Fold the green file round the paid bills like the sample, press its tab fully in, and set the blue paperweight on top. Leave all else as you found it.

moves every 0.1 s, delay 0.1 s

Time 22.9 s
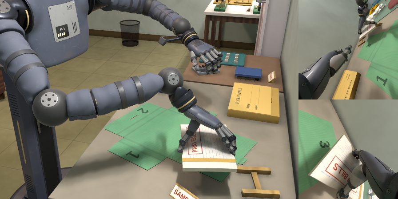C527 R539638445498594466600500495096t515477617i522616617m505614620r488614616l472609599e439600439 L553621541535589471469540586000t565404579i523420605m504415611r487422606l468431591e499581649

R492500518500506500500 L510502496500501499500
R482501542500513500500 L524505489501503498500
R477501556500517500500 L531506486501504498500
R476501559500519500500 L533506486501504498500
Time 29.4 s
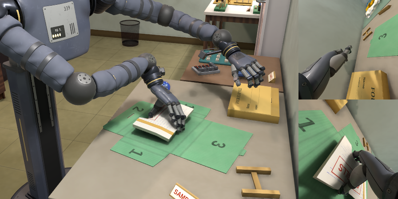C527 R515654509485594470588499452096t514485621i521610621m504607624r487606622l472601604e452603471 L589628529539587470484539591000t565404579i523420605m504415611r487422606l468431591e517587626

R496501488500503500500 L499500479500503500500 B500500521
R495501486500504500500t499509502m500494501l499498501 L498500477500504500500 B500500521
R495501485500504500500 L498499476500504500500 B500500521
R495501485500504500500 L497500476500504500500 B500500519
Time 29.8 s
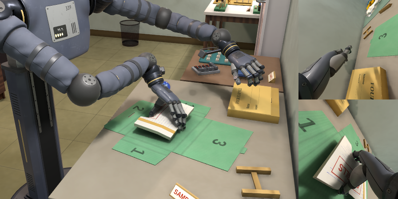C527 R516654511485594470589499454096t514485621i521610621m504607625r487606622l472600605e455603470 L590628531539587470483539591000t565404579i523420605m504415611r487422606l468431591e515591626

R495501485500504500500 L497500476500503500500 B500500517
R495501486500504501500 L498500477500503500500 B500500515
R495501487500503501500 L498500479500503500500 B500500512
R496501488500503500500 L499500482500503500500 B500500508
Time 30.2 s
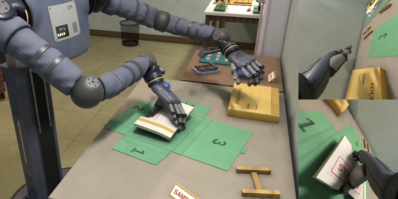C527 R515653510485594470588499453096t515485621i521610621m504606625r487605622l472600605e456604468 L589628530539587470483539591000t565404579i523420605m504415611r487422606l468431591e514594624

R497501489500503500500e499498493 L499500485500503500500 B500500504
R497501491 L498500488
R497501493499502500500 L499500491500501500500
R498501496 L499499494
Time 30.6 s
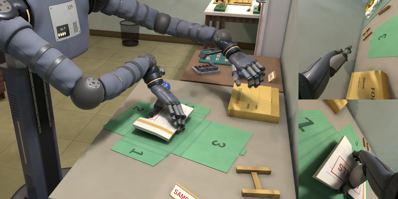C527 R515653508485594470588499452096t515485621i521610621m504606625r487605622l472600605e456604466 L589628526539587470484539591000t565404579i523420605m504415611r487422606l468431591e515595621

R499501497 L500500496
L500500498
R500501499500500500500
hold
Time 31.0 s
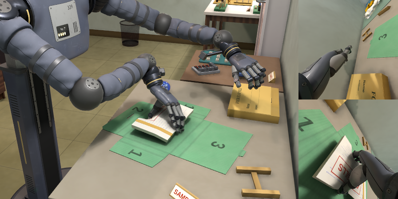C527 R514653507484594470587499451096t515485621i521610621m504606625r487605622l472600605e456604465 L589628525538587469485539591000t565404579i523420605m504415611r487422606l468431591e515595620

hold
R500499500t498505501i500496501m500497500r501498501l500499500 L499504490
R500498499500501500500t500501500i500499500m500499500r500499500l500499500 L497509481500499500500
R501497498500502500500t500499499i500501499m500501499r500501499l500501499 L496510477
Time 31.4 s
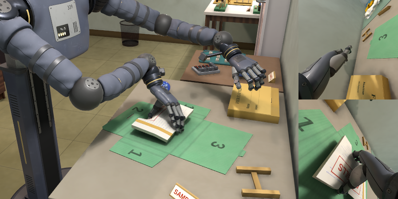C527 R514653507484594470587499450096t517483621i521611621m504608624r488606622l472600604e456604465 L588630521538587469484539591000t565404579i523420605m504415611r487422606l468431591e516596617

R501498498500502500500t499499499i500502499m500502499r500502499l500503499 L496510478500499500500
R501498499500503500500t498500499i500501499m500501498r500502499l500504498 L497509478500498500500
R501499499500503500500t497500499i500503497m500506494r500508494l499511493 L497509479
Rt499492493i501512489m500515486r500519485l499515488 L496510478500499499500
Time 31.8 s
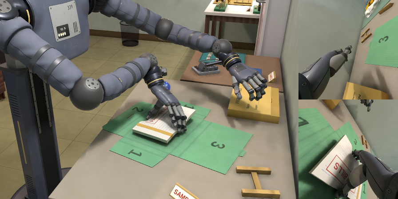C527 R515653506483594471585499447096t518476617i521621615m504617620r488615618l472606601e456604466 L587635511539587470483539591000t565404579i523420605m504415611r487422606l468431591e517599610

R500499499t498487487i501512488m500513487r500521481l498517485 L497510478500499499500
R500498500t496490488m500512487r500514487l499510490 L496510478500498500500
R500498500t498496494i500502498m500505496r500503497 L496510479
R499496500t499499499i500499502m500501501r500498503l499504495 L497510479500499500500
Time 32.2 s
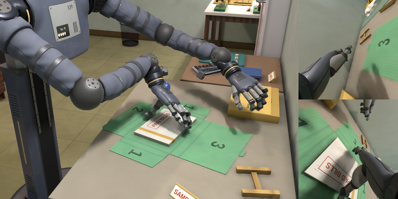C527 R515652506483594471584499446096t514464606i522632604m504632605r488634601l471621588e456604466 L585639501540587471481539590000t565404579i523420605m504415611r487422606l468431591e517602602

R499492500t501499500m500498503r500497503 L497510479
R500483500m500498502 L497510478500499499500
R501476498501500499500e508484493 L497509478500498499500
R507481486504500497500e504481480 L497509478
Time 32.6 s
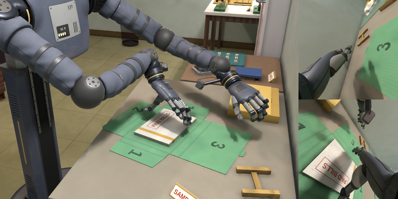C527 R515645505483594471584499446096t515464606i521630607m504630608r488631604l470623586e458600464 L584644492541587472479539590000t565404579i523420605m504415611r487422606l468431591e516605593

R513492473508500496500e493489470 L496510479500499500500
R518501463512501494500e483497464 L496510479500499500500
R521505458514501492500e477501462 L497509481
R522507457514500491500e473505465 L497508486500499499500
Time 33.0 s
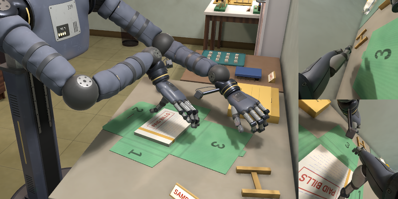C527 R522645491492599487584500446096t515464606i522630607m504630608r488631604l470623586e452597450 L582648483541587472478539590000t565404579i523420605m504415611r487422606l468431591e515607584

R522508457514500491500e471509470 L496507490
R522508456514500491500 L496507492
R521509457514500492500 L496507493
R519511461512501492500 L496507493
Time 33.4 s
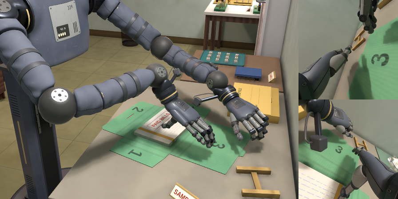C527 R532648472505600508584500446096t515464606i522630607m504630608r488631604l470623586e440600438 L581651479542587473478539589000t565404579i523420605m504415611r487422606l468431591e513609580

R515514469510501493500 L496507493
R509518483506500496500 L496507493
R503522495 L496507494
R500520501 L496507493
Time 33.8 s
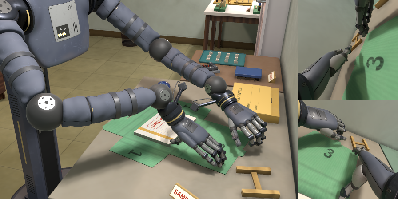C527 R537656464511598518584500446096t515464606i522630607m504630608r488631604l470623586e436603437 L579654476542587473478539589000t565404579i523420605m504415611r487422606l468431591e512610576

R500515501 L497507494
R499512500 L498504496
Rm499498503 L500503498
Rm499497504r500499501 L502502499500500501500
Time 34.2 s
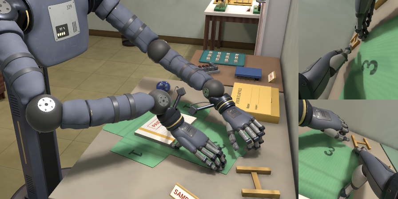C527 R537657464514598517584497446096t515463605i522630607m505632606r488631604l470623586e436604438 L577656474542587473478539589000t565404579i523420605m504415611r487422606l468431591e511610574

Rt500501501
Rm499497504r499499501
Rm499496504 L501502499
hold
Rm498496504 L502502499
Rt500501502 L503503499
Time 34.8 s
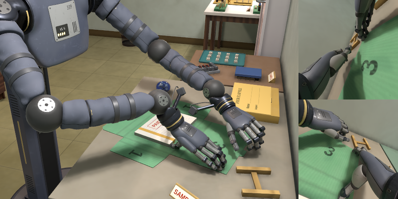C527 R537657464514598516584497446096t515463605i522630607m504632607r487631604l470624585e435604438 L577656474542587473478539589000t565404579i523420605m504415611r487422606l468431591e511610574

Rm498495505
R498511499
Rt501501501
Rm499494504
L502503499
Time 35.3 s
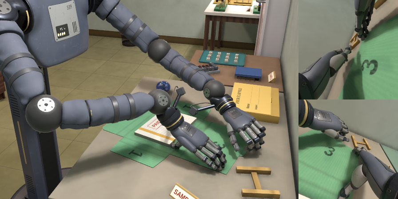C527 R537657464514598516584497446096t515463606i522630607m504632608r487631605l470624585e435604438 L578656474542587473478539589000t565404579i523420605m504415611r487422606l468431591e511610574

R499512500 L502508499
R499513500m498493504e502499501 L501511500500499500500
Rt499502501 L501510500
Rm498493505r501500500 L500507500
